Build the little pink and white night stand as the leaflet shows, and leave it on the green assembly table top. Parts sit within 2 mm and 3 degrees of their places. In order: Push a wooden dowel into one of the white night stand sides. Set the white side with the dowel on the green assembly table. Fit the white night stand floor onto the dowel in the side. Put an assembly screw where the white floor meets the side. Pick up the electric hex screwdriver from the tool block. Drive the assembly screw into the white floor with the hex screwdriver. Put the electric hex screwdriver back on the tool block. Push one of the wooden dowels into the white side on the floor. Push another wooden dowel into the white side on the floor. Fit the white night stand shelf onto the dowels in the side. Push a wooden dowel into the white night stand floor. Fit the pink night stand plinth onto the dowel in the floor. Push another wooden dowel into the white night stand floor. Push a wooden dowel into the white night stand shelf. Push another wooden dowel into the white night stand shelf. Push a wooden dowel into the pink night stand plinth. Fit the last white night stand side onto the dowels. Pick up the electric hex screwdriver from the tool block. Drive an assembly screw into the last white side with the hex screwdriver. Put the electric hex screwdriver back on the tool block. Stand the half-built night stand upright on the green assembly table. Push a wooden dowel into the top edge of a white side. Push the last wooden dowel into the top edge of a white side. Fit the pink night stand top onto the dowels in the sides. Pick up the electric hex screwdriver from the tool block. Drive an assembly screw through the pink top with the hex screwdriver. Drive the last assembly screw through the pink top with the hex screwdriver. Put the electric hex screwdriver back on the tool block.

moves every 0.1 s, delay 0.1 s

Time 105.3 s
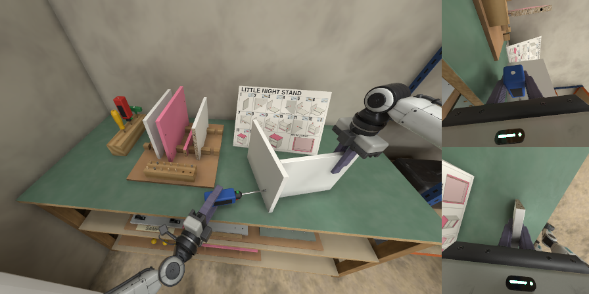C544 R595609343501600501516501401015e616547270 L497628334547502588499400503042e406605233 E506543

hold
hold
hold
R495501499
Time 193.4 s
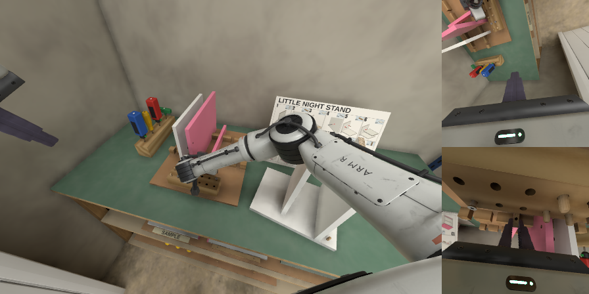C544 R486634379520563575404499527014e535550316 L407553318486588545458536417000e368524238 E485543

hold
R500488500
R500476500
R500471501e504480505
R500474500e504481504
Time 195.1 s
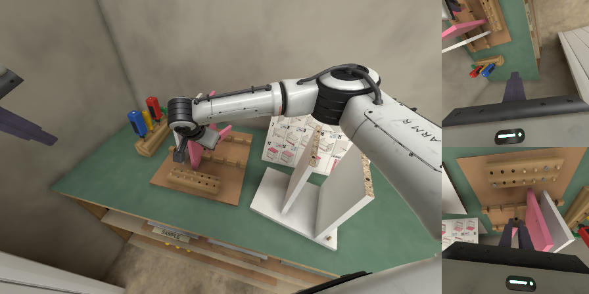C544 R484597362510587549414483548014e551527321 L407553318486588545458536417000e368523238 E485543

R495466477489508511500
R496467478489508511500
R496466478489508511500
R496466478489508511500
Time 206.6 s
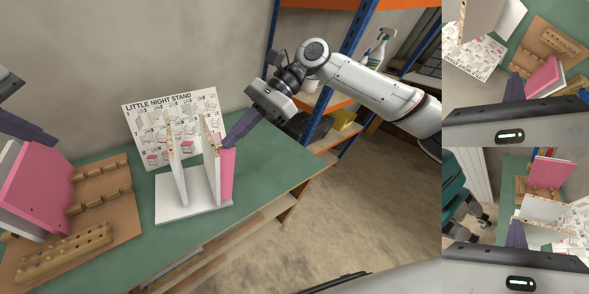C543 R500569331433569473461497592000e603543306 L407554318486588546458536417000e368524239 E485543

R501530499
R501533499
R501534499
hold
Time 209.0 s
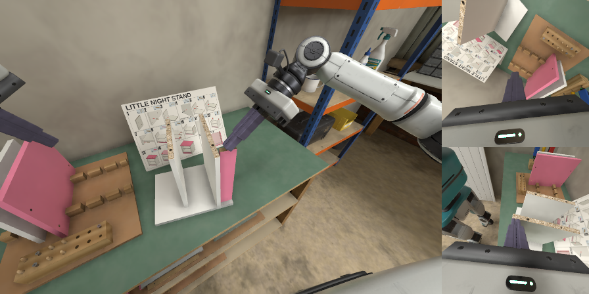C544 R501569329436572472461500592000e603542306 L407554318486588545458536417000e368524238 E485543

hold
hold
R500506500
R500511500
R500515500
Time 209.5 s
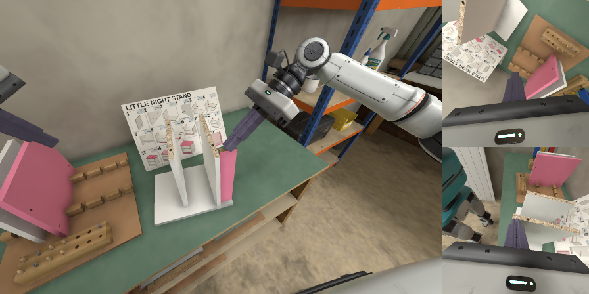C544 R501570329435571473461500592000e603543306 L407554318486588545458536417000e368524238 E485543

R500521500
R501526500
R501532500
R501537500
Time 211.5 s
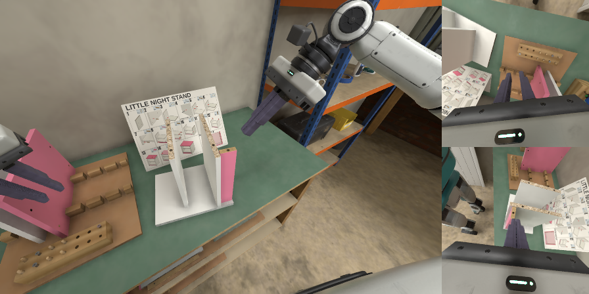C544 R516561337446584496471485594000e610535300 L397587301502598518432515428022e363535222 E485543

R533498512511507487500 L485546475487513498500e499505493
R533498512510506487500 L485546475487514497500
R533497512510506488500 L484546475487514497500
R532497511511506488500 L486544477488513498500
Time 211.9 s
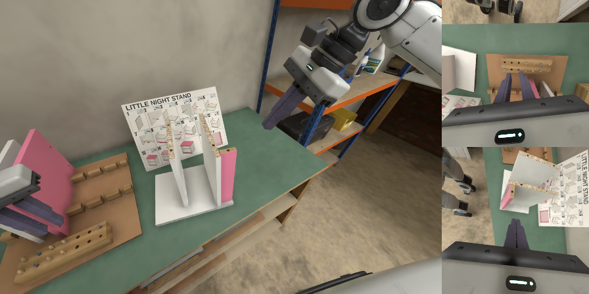C544 R531560342463592515476475594000e614532296 L391607290508600497419505441022e363539220 E485543

R533496511511507487500 L491537484492509499500
R533496512511507487500 L495529491495505500500
R533496512511506488500 L497515497
R534496511511506488500 L499504499
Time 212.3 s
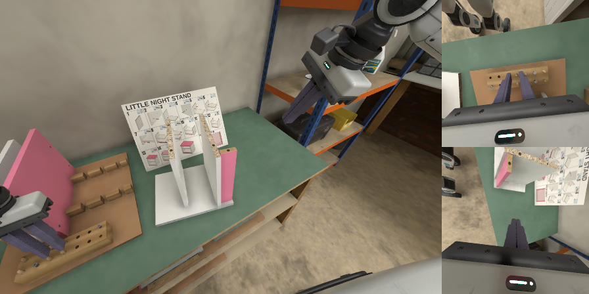C544 R546559347483592534480463591000e617530292 L387622283509598484413500451022e364542222 E485543

R534495510510506488500e506495491
R529495509509506489500
R517497506506504493500
R506499503
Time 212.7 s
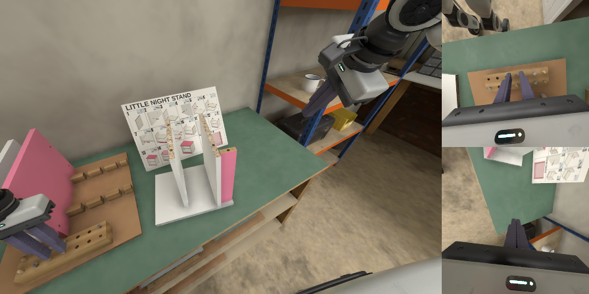C544 R559556351501588548481453586000e619529289 L387622283508598485413500451022e363542222 E485543

hold
hold
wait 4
L499500500
hold
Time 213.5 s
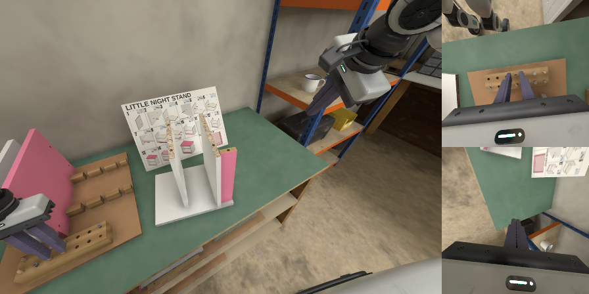C544 R559556352502587548481453586000e619529289 L387622283508598485413500451022e363542222 E485543

hold
L500501500
L500508500500501500500
L500514501
L500514501
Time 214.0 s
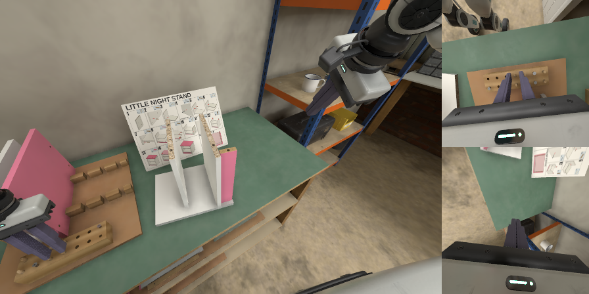C544 R559556352502587548481453586000e619529289 L387624283508598484413500452022e364543223 E485543

L500510501
L501506500
hold
hold
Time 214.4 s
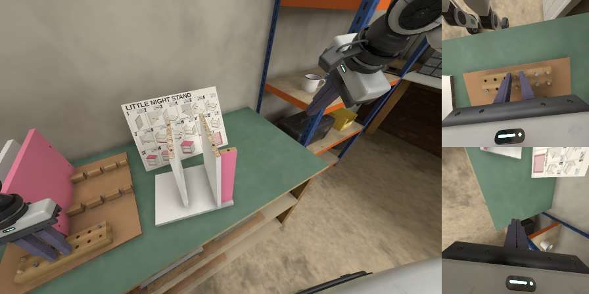C544 R559556352502587548481453586000e619529289 L387628284508598484412500452022e364544223 E485543

L500499500500500500478
hold
hold
hold
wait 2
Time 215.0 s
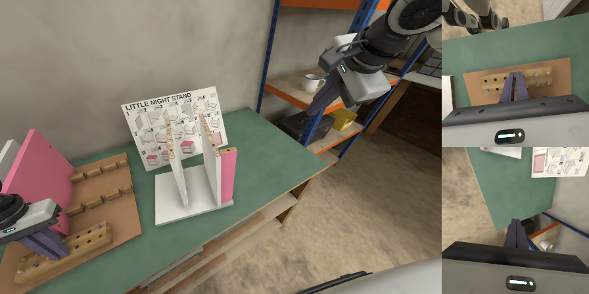C544 R559556352502587548481453586000e619529289 L387628284508598484412500452006e364544223 E485543

L500498500
L500486500
L502472501
L513464505
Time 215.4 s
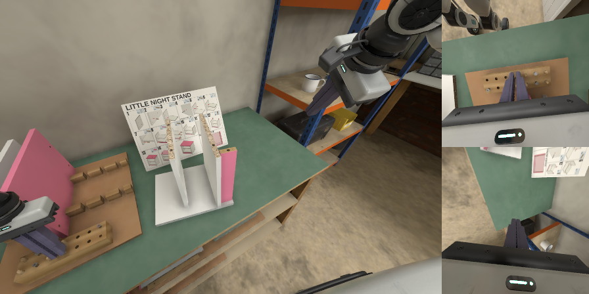C544 R559556352502587548481453586000e619529289 L387622284508598485412500452006e364542222 E485543

L525462511e501492513
R500501500 L533462514e503491522
L535461515e505490527
L536462516500499500500
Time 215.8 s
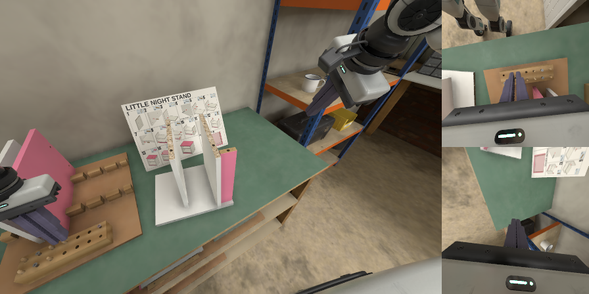C544 R559557352502587548481453586000e619529289 L400605289508599485412500452006e365538231 E485543

L537462516
L538464517500499500500
L538465518500498501500
L539467519501497502500
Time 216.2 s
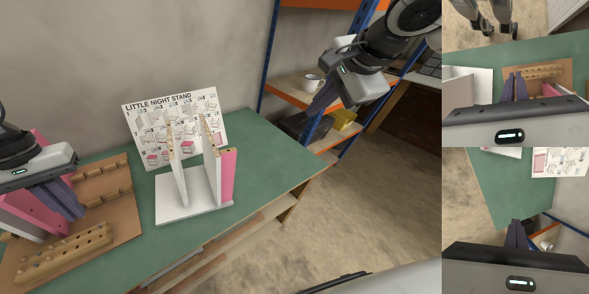C544 R559557352502587548481453586000e619529289 L417588297507599485414499450006e370534246 E485543

L540469521502496503500e521477536
L541471522503495505500e526469536
L542473523503495505500e530466534
L543476523503494505500e535468533
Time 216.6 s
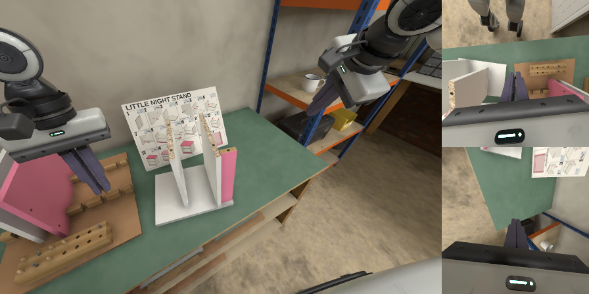C544 R559556352502587548481453586000e619529289 L437574308500599489418494443006e381522262 E485543

L543477524503493505500e539474532
L544480524502494503500e541481530
L545482524502494501500
R500500500 L547485524501494499500
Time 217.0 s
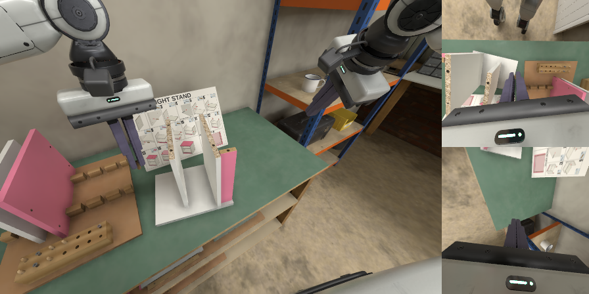C544 R559557352502587548481453586000e619529289 L457565318497600491425492435006e400513275 E485543

L549487524500495498500
L550490524500496495500e546495519
L551492524500496493500e545497515
L551493524499496492500e547500512
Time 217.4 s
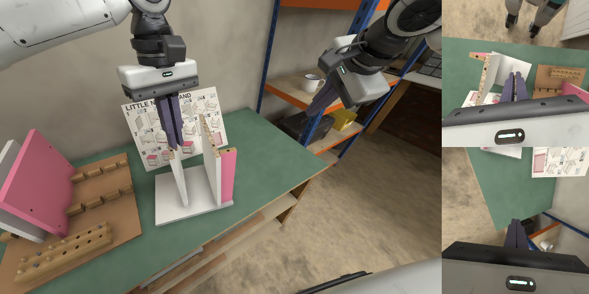C544 R559557352502587548481453586000e619529289 L476561327503599490428495430006e421511284 E485543

L549495523499496492500e548502510
L536504517499497494500
L520513510500498496500
L507511505
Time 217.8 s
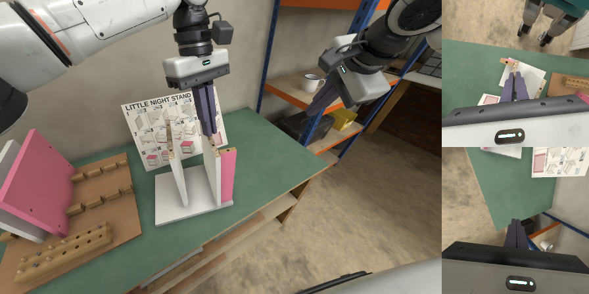C544 R559556352502587548481453586000e619529289 L492563334512599488431499427006e436513287 E485543

L502505502
hold
hold
hold
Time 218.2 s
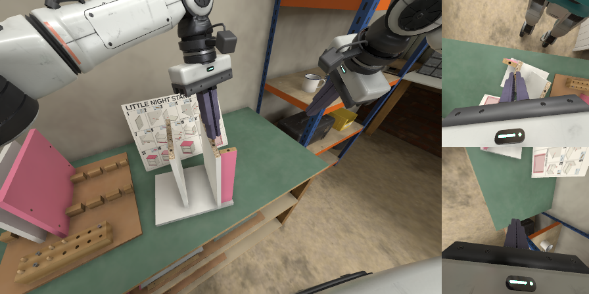C544 R559556352502587548481453586000e619529289 L493564335512599488432500427006e436514287 E485543

hold
L499505501
L500509501
L500510501
L500508501
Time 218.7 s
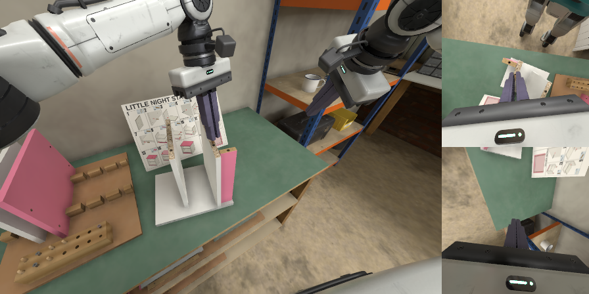C544 R559556352502587548481453586000e619529289 L493566335513599488432500427006e436515288 E485543

L500508500
L500510500
L500512500
L499514500
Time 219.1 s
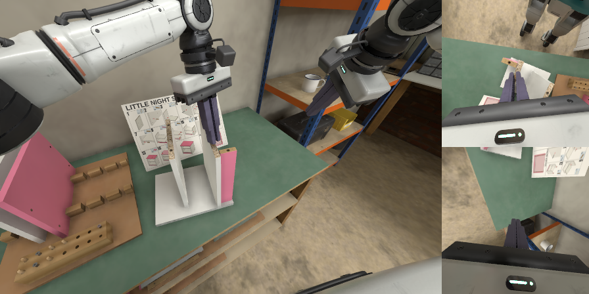C544 R559556352502587549481453586000e619529289 L493569336513599489432500427006e435517288 E485543

L499513500
L500511500499500501500
hold
hold
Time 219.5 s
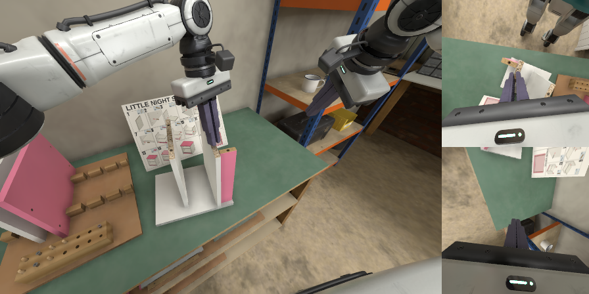C543 R559556352502587549481453586000e619529290 L493570336513599489432501427006e435517288 E485543

L499506500
L499502500499500501510
L500501500
hold
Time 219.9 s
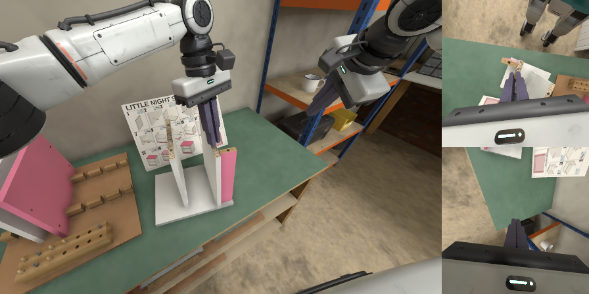C544 R559556352502587548481453586000e619529289 L493570335512599488432500427015e435517288 E485543

hold
L500498500
L500492500
L500486500
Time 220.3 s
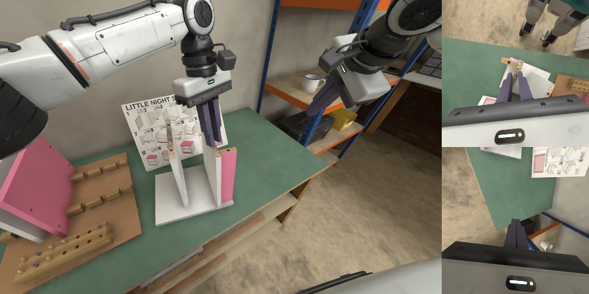C544 R559556352502587548481453586000e619529289 L493570335512599488432499427016e436517288 E485543

L500490499
L500496500
hold
L500500500
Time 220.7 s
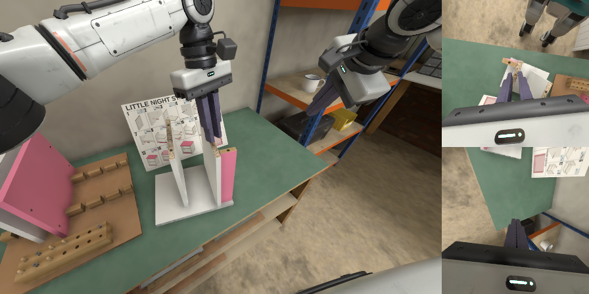C544 R559556352502587548481453586000e619529289 L493566335512599488432499427016e437515288 E485543

hold
L500500500500500500484
hold
hold
hold
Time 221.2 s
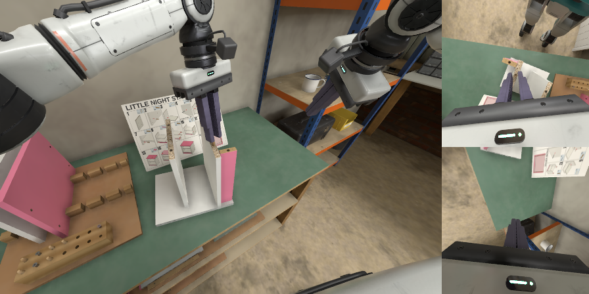C544 R559556352502587548481453586000e619529289 L493566335512599488432499427016e437515288 E485543

hold
hold
L500504500e498498499
L500509500
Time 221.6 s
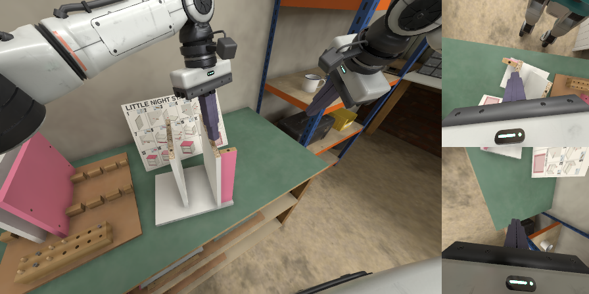C544 R559556352502587548481453586000e619529289 L493567335512599488432499427000e436515288 E485543

L500512500
L500514500
L499519500
L499524500
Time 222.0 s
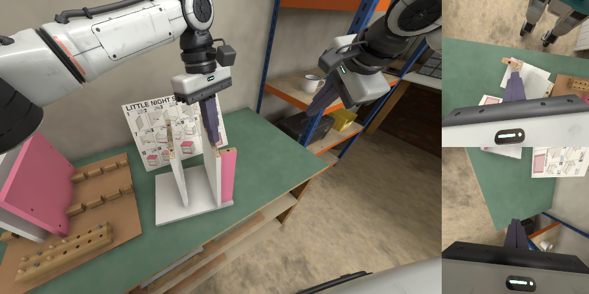C543 R559556352502587549481453586000e619529290 L493570336513599489432501427000e435516289 E485543

L500527500
L499531500
L499531500
hold
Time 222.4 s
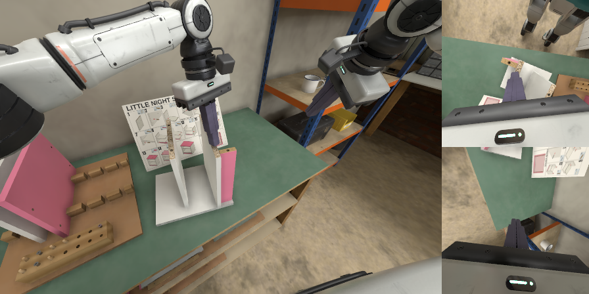C543 R559556352502587549481452586000e619529290 L493571336513599490432502427000e434518289 E485543

hold
L499509500
L497492499497500501522
L486485494498494500500e484489496
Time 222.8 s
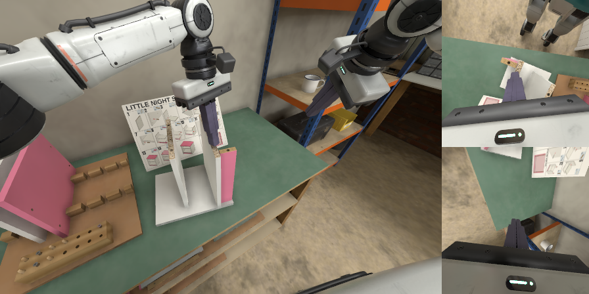C544 R559557352502588548481453586000e619529289 L492570335512599488432499427000e435517288 E485543

L472483487499488499500
L461493484499484498500
L458501485498482498500
L457505484497481498500
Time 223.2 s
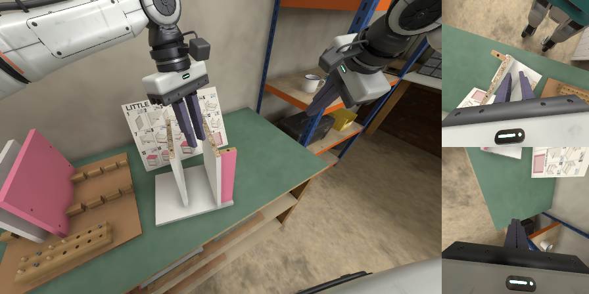C544 R559556352502587548481453586000e619529289 L477566329517598490450500413022e415516283 E485543

L457505483498481498500e450504478
L457505483498481498500e453502474
L457504483498481498500
L457505483497481499500
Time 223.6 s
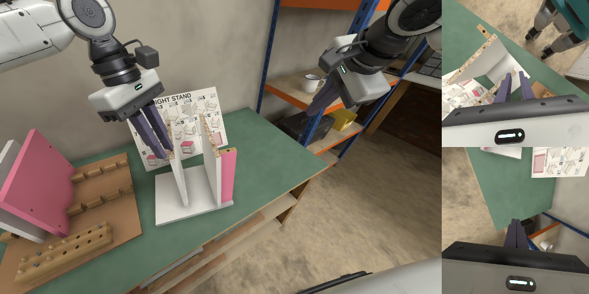C544 R559556352502587548481453586000e619529289 L458569322523597494478499403022e393518272 E485543

L457505484497481499500
L457505484498482498500
L456506483499482498500e468506462
L456508483498481499500e472504461
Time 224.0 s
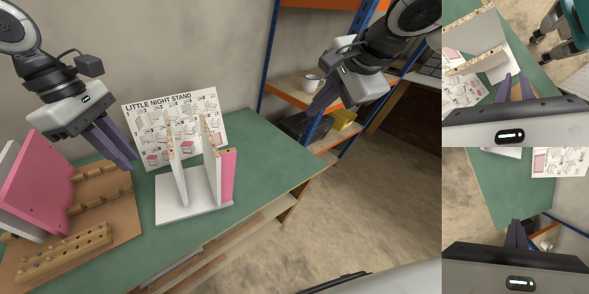C544 R559557352502588548481453586000e619529289 L437571313527596499510496401022e377521256 E485543

L457508483498481499500
L456510483499481500500
L455511483500481500500
L455512482500482499500
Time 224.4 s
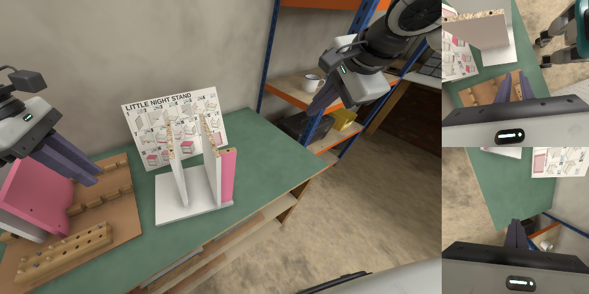C544 R559556352502587548481453586000e619529289 L420575307527596506535496407022e367525238 E485543

L455514482500482500500
L457516482500481500500
L458517483500481500500
L461520484500481500500
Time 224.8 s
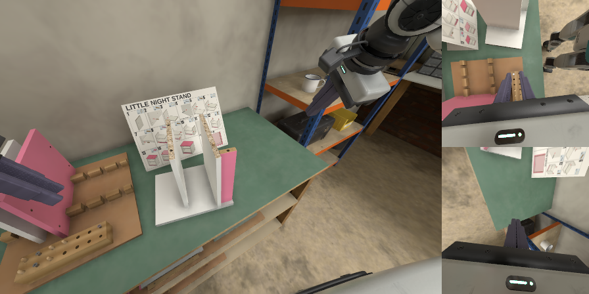C544 R559556352502587548481453586000e619529289 L400582299526596514560496420022e363530219 E485543

L465523486501481501500
L470528489502481501500
L476532491502481500500
L483537494502481500500
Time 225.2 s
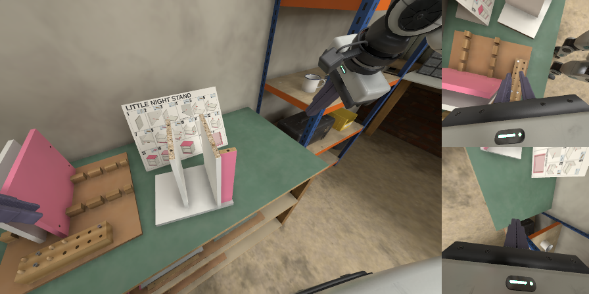C544 R559556352502587548481453586000e619529289 L386596294519595524583497444022e363534204 E485543

L488541496502481501500
L492545498503482501500
L495545499503483501500
L497539499502487500500
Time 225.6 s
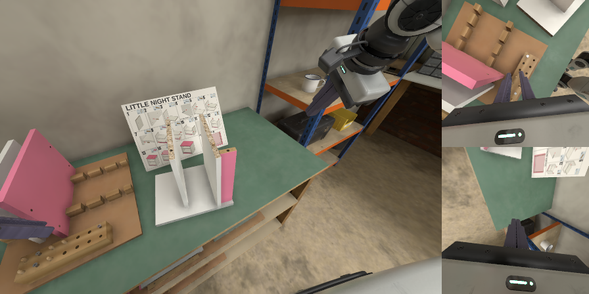C544 R559556352502587548481453586000e619529289 L383613293511594531594500466022e364535199 E485543

L499530499501492500500
L499518499
L500507500
hold
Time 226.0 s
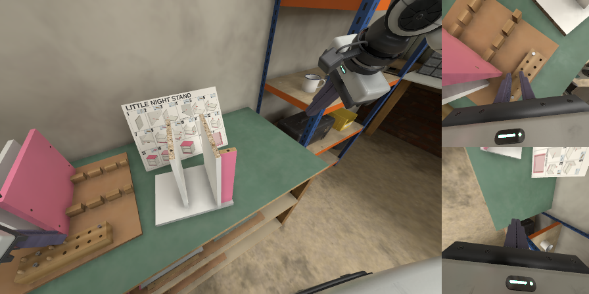C544 R559556352502587548481453586000e619529289 L383622292509594532596500473022e364536200 E485543

hold
hold
L501507501
L502514501
L501515500500499500500
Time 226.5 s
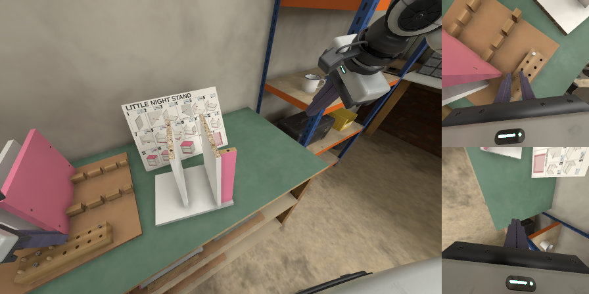C544 R559556352502587548481453586000e619529289 L383625293509594532596500472022e363537201 E485543

L500511500
hold
hold
L500500500
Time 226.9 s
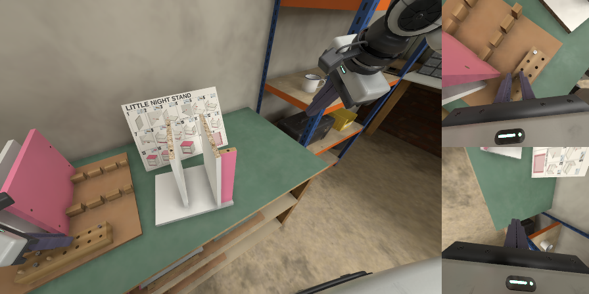C544 R559556352502587548481453586000e619529289 L383628293509594533596500473022e363537202 E485543

L500500500500500500478
hold
hold
hold
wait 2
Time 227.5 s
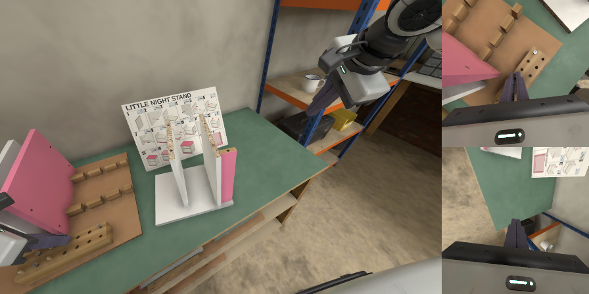C544 R559556352502587548481453586000e619529289 L383628293509594533596500473006e363537202 E485543

L500493500
L500479500
L508469503
L522467507
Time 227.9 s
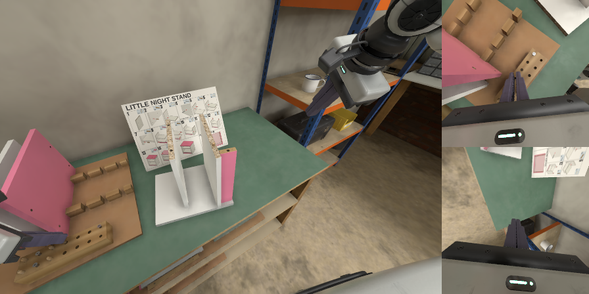C544 R559556352502587548481453586000e619529289 L386618294509594533596500473006e364536200 E485543

L534469510
Re500500499 L540469513e498495521
Re500500499 L542469514e498493527
L542469514e499494531
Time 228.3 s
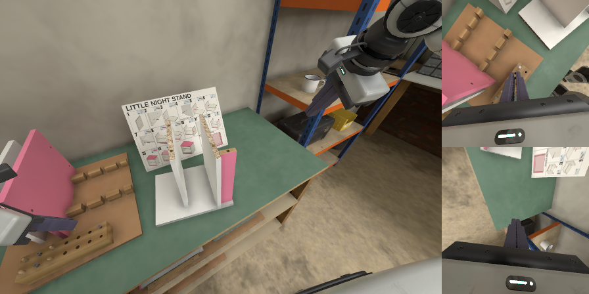C544 R559557352502587548481453586000e619529289 L403605299509594533596501473006e363535209 E485543

L542470513500499499500e501493533
L542470513
L542469514
L542469515500500500500
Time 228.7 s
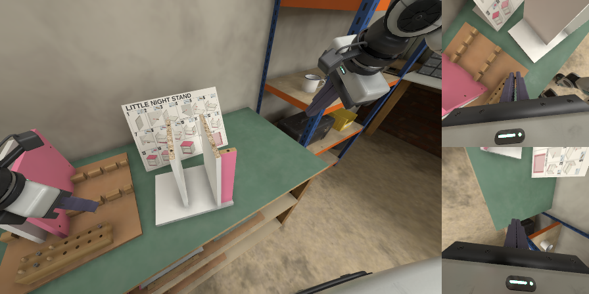C544 R559557352502587548481453586000e619529289 L422591305509594533597500474006e364531226 E485543

L542470516
L541470518e517480545
L540470520501499500500e521478544
L539470522e525478542
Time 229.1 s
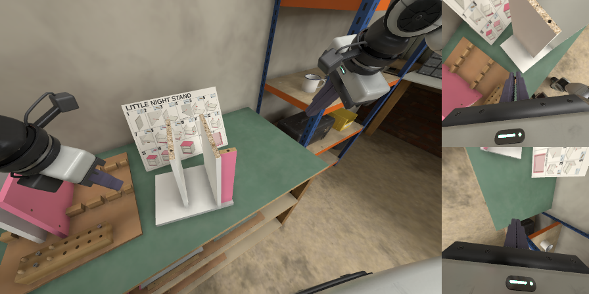C544 R559557352502587548481453586000e619529289 L437579312508594533597501475006e371522246 E485543

L538472525
L537472528
L536473529500499499500
L536473530
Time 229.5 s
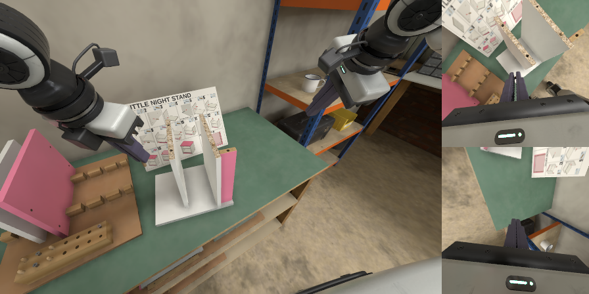C544 R559556352502587548481453586000e619529289 L454566324508594533597500476006e385514263 E485543

L530482526501499500500
L520497517
L510506509
L503506504
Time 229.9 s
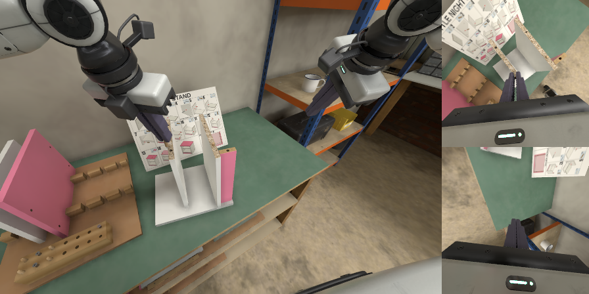C544 R559556352502587548481453586000e619529289 L463563332507594533597501477006e395512271 E485543

hold
hold
L501500500
hold
L500500500
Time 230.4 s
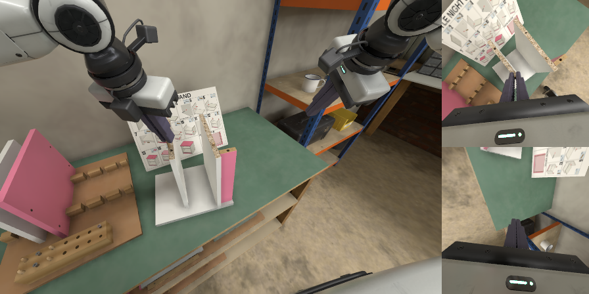C544 R559556352502587548481453586000e619529289 L464564332507594534597500477006e395512272 E485543

L500502500e500497499
L501507500
L501509500
L500509500
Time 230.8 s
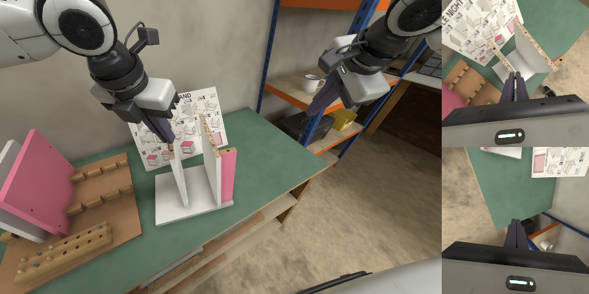C544 R559557352502587548481453586000e619529289 L464566332507594534597501477006e395512272 E485543

L500508501
L500510501
L500511500
L500514499
